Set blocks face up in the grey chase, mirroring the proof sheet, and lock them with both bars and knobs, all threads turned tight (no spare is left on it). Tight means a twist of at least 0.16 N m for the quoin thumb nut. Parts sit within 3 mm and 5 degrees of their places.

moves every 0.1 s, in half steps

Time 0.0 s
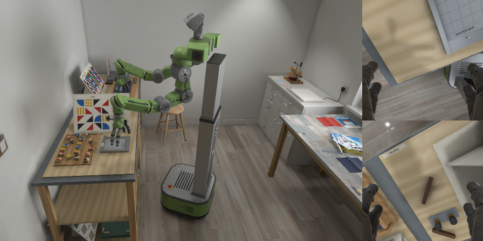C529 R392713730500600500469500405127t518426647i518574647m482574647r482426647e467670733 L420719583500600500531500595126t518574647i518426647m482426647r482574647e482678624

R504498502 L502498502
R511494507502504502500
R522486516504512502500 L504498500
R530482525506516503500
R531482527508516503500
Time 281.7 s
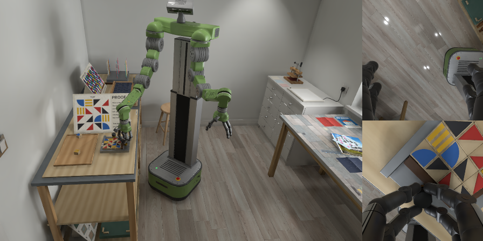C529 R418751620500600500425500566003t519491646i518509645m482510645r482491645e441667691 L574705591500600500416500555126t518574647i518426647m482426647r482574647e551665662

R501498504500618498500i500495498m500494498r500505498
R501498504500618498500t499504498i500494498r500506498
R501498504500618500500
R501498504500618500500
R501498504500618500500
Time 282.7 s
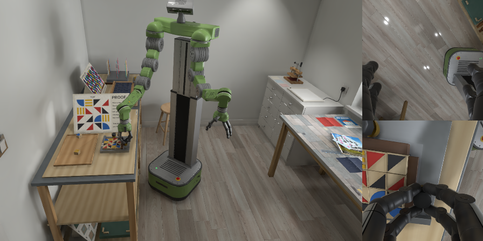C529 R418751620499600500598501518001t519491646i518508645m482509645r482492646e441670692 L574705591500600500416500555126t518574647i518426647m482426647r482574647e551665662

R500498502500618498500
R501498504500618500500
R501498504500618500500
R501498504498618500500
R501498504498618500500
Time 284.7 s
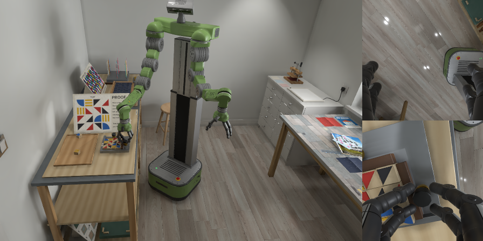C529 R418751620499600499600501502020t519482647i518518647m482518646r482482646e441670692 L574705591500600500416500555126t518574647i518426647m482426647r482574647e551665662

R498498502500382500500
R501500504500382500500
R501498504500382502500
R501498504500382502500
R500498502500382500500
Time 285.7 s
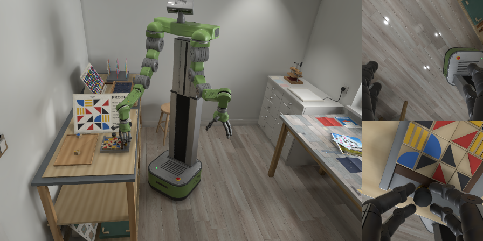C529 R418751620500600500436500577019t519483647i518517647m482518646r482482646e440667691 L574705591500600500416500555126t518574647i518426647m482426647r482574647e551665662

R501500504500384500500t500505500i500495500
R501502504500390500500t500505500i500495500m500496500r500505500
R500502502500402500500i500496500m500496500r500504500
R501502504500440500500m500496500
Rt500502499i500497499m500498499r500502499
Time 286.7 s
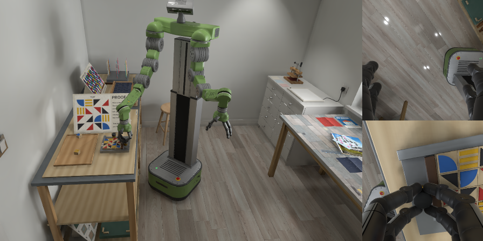C529 R418752620500600500400500510000t519492646i518508646m482509645r482492645e441666691 L574705591500600500416500555126t518574647i518426647m482426647r482574647e551665662

R501496504500592500500t499504498i500493497m500495498r500505498
R501496504500602498500t499504498i500492497m500494498r500506498
R501498504500606498500t499505498i500491496m500493497r500507497
R501498504500606500500t500506498i500490496m500492497r500509497
R501496504500606500500
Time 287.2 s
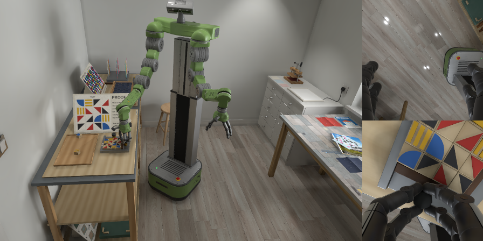C529 R418752620500600500449500586000t519493646i518508646m482509645r482493645e441667691 L574705591500600500416500555126t518574647i518426647m482426647r482574647e551665662

R501496504498606500500t499506497i500490495m500492497r500509496
R501498504500604500500t499506497i500489495m500492497
R501498504500604500500
R500496502500606500500
R501496504500606500500
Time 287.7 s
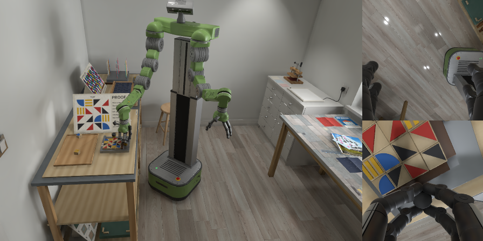C529 R418752620500600499545500589000t519493645i518507646m482508645r482493646e441669692 L574705591500600500416500555126t518574647i518426647m482426647r482574647e551665662

R501496504500606500500
R500496502500604500500
R500496502500598500500
R501496504500590500500
R501496504500572500500
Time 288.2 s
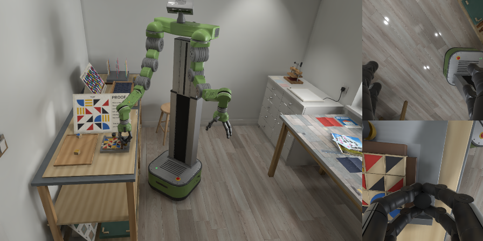C529 R418752620499600500599501516000t519493645i518507646m482508645r482492646e441670692 L574705591500600500416500555126t518574647i518426647m482426647r482574647e552665662

R501496504500552500500
R501496504500544500500t499505498i500491497m500494498r500508497
R501496504500542500500t499504498i500493497m500496498r500506497
R501496504498540500500
R499498504498540500500m500495498
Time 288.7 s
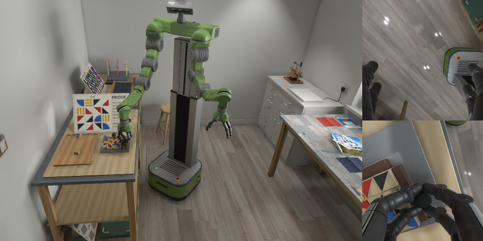C529 R418752620499600500596501472000t519493646i518507646m482508645r482492646e441670692 L574705591500600500416500555126t518574647i518426647m482426647r482574647e552665662

R499496504500542500500r500507497
R501496504500542500500t499506498i500492496m500493497r500508497
R501496504500542500500t499507498i500490496m500492497r500508497
R501496504500542498500t500507497i500490495m500491496r500509496
R501496504500542498500
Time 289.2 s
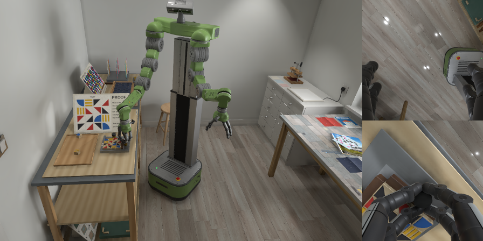C529 R418752620499600500578501437000t519493646i518507646m482508645r482494645e441670692 L574705591500600500416500555126t518574647i518426647m482426647r482574647e551665662

R501496504500542500500t499507497i500489495
R501498504500488500500t499507497
hold
hold
hold
hold
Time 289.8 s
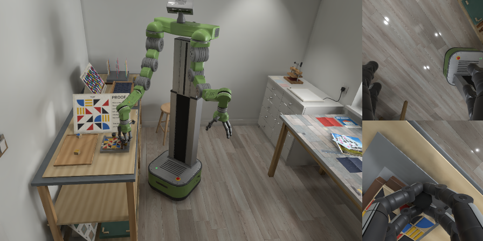C529 R418752620499600500576500435000t519494646i518507646m482507645r482493645e441670692 L574705591500600500416500555126t518574647i518426647m482426647r482574647e551665662

R501498504500510500500t499507497i500487494m500491496r500511495
R501498504500518500500t499508496i500486493m500490495r500513494
R501498504498522500500t499507497i500488495m500491497r500510496
R501498504498524500500t499508496i500487494m500490496r500512495
R501496504500524500500t499509496i500486493m500489495
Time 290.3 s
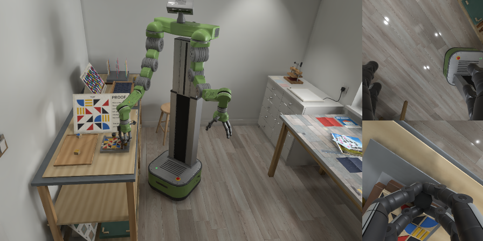C529 R418752620499600499565500424000t519494646i518506646m482508645r482495645e441671692 L574705591500600500416500555126t518574647i518426647m482426647r482574647e551665662

R501498504500500500500r500511494
Rm500488495
hold
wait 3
Rt499506497i500490495m500492496r500508496
Rt499497499i500500498m500501499r500498499
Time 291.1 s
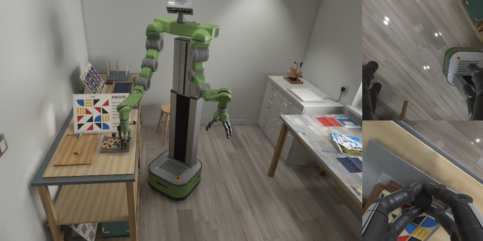C529 R418752620499600499566500425000t519494646i518506646m482507645r482495645e441671692 L574705591500600500416500555126t518574647i518426647m482426647r482574647e551665662

Rt499489500i500510500m500509501r500488501
Rt499488501i500513501m500511502r500486502
Rt499489502i500515502m500512502r500484503
Rt500495501m500506501r500489502
Rt500499500i500502500m500502500r500497500
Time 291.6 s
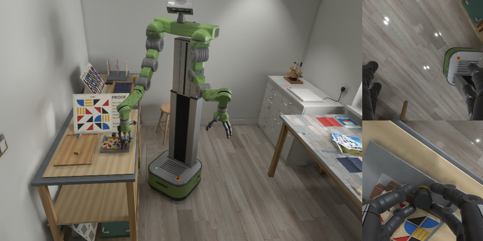C529 R418752620499600499566500424025t518480647i518520647m482520647r482480647e441671692 L574705591500600500416500555126t518574647i518426647m482426647r482574647e551665662

Rr500501500
R498482502t500501500i500498500
R498460502t500499500i500501500m500501500r500499500
R500438502t500493500i500507500m500507500r500493500
R500422502t500487500i500512500m500513500r500488500
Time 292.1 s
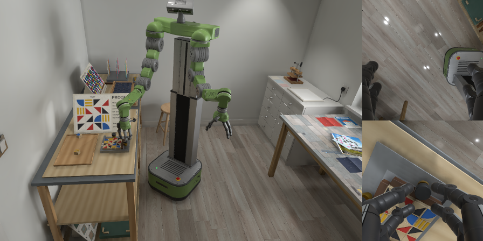C529 R418744620499600499565500424028t518478647i518522647m482521647r482478647e442672694 L574705591500600500416500555126t518574647i518426647m482426647r482574647e551665662

R501426504502500498500t500484500i500516500m500517500r500484500
R499444504t500483500i500518500m500518500r500482500
R498468502t500483500i500518500m500518500r500482500
R498486500t500483500i500519500m500518500r500482500
Rt500483500i500518500m500518500r500482500
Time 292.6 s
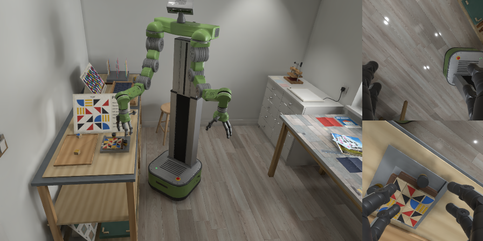C529 R418732620500600500565500424081t518451647i518548647m482548647r482453647e441670694 L574705591500600500416500555126t518574647i518426647m482426647r482574647e552665661

Rt500482500i500518500m500518500r500482500
Rt500483499i500518499m500518499r500482499
R501500504500500498500t500486499i500515499m500515499r500485499
hold
hold
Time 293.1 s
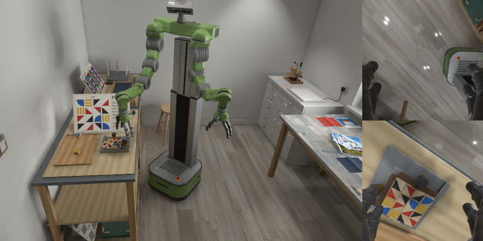C529 R418732620501600500565500424127t518426646i518573646m482574646r482427646e441670694 L574705591500600500416500555126t518574647i518426647m482426647r482574647e551665662

R499498504
hold
hold
hold
hold
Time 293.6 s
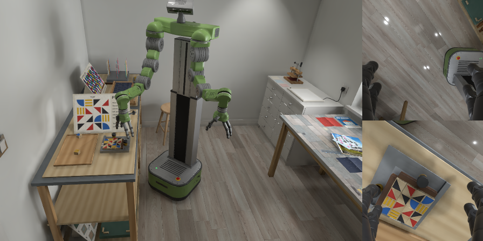C529 R418732620501600500565500424127t518426646i518574646m482574646r482426646e441670694 L574705591500600500416500555126t518574647i518426647m482426647r482574647e551665662

hold
hold
hold
hold
hold
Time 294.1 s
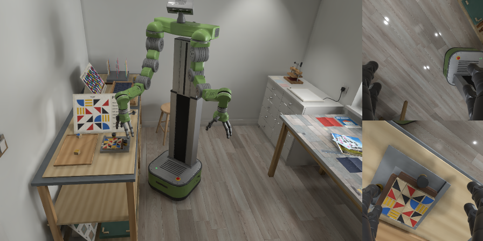C529 R418732620501600500565500424127t518426646i518574646m482574646r482426646e441670694 L574705591500600500416500555126t518574647i518426647m482426647r482574647e551665662

done
